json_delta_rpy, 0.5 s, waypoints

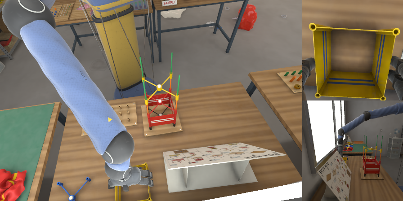R 968 -450 102, 1 -1 -100, 42 91 0, 144, tips 0 -85 177, 15 82 178, -15 82 178. Base. Camera 1150 -404 869, -54 27 -80, 53 85 -7

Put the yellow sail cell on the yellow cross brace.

{"arm": {"position": {"x": -0.4, "y": -0.1, "z": 9.6}, "grip": 0.82, "thumb": {"thumb_x": 0.0, "thumb_y": 6.2, "thumb_z": 1.6}, "index": {"index_x": 0.0, "index_y": -6.5, "index_z": 0.8}, "middle": {"middle_x": 0.0, "middle_y": -6.4, "middle_z": 0.8}}}
